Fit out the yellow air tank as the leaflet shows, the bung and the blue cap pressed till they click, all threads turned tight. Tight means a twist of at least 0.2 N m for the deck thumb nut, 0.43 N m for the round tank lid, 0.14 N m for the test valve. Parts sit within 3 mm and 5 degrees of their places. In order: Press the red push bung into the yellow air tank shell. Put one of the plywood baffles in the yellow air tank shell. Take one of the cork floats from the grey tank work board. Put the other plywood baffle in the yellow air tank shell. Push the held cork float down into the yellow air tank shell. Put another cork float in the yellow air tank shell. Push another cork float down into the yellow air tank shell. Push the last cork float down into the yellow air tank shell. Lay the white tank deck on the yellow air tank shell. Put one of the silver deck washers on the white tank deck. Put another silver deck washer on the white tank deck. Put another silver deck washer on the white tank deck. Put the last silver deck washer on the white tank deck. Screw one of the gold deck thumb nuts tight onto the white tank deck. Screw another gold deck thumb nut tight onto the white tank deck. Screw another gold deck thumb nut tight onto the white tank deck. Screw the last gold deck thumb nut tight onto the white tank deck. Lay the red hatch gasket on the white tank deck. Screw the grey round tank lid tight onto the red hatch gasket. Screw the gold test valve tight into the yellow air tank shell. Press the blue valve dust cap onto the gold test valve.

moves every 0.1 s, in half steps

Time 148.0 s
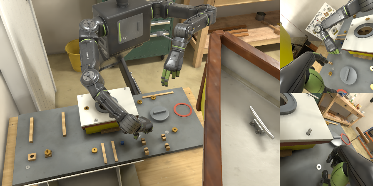C544 R502761448500600500551500586011t517528607i517565608m506544574r490541566l479539559e449706483 L536709491500600500541500591078t515500625i524407626m507407625r490460566l479461560e589672574

R495530513497480500500
R497526509497488500500
R499520506500496500500
R500512503
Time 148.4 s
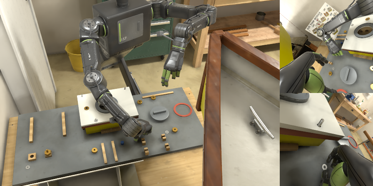C544 R502767449500600500543500590011t517528607i517565608m506544574r490541566l479539559e452708484 L536709491500600500541500591078t515500625i524407626m507407625r490460566l479461560e589672574

R500508503
hold
hold
Rt501501500
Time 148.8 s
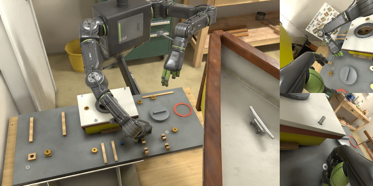C544 R502768449500600500543500590011t517528606i518565607m506544574r490541566l479539559e453709484 L536709491500600500541500591078t515500625i524407626m507407625r490460566l479461560e589672574

hold
Rt501505500i501495501
Rt500505500
R498500504
R497500502i500495500
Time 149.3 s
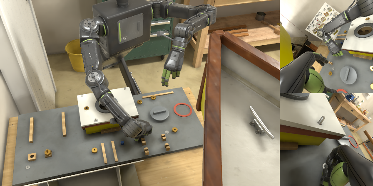C544 R502768450500600500543500590004t518533607i518561608m506544574r490541566l479539559e453709484 L537709491500600500541500591078t515500625i524407626m507407625r490460566l479461560e589672574

Rt500497500i499500500
R497498502t500500499i500498499m500500499r500500499l500500499
Rt501503498i501496498m500500497r500500497l501500497
hold
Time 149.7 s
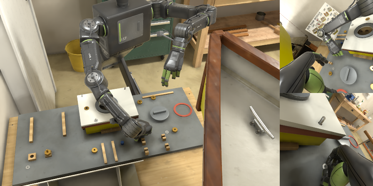C544 R502768449500600500543500590005t518532606i518560607m507544573r490541564l479539558e452709484 L536709491500600500541500591078t515500625i524407626m507407625r490460566l479461560e589672574

R500498503m500500497r500500497l501500497
Rm500500497r500500497
Rm500500497l500500498
R500496503m500500497r500500497l500500498
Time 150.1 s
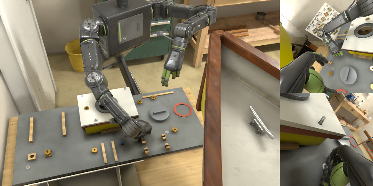C544 R502768449500600500543500590005t518532606i518560607m507544569r490540561l479539555e452709484 L536709491500600500541500591078t515500625i524407626m507407625r490460566l479461560e589672574

R500484503
R500470500500502500500t500502499m500500497r500501498l500501498
R502458496500512500500t499501499i500497499m500500499l500501499
R503452493500524500500r500501500l500501501
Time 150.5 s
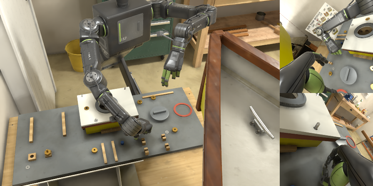C544 R502763448500600500546500589004t518533606i518560608m507544566r490541558l478540553e451707484 L536709491500600500541500591078t515500625i524407626m507407625r490460566l479461560e589672574

R502446489500542500500t500501499m500500502r500500501
R502440486500556500500r500500502
R504438485500564500500
R506436484499568498500e434488497
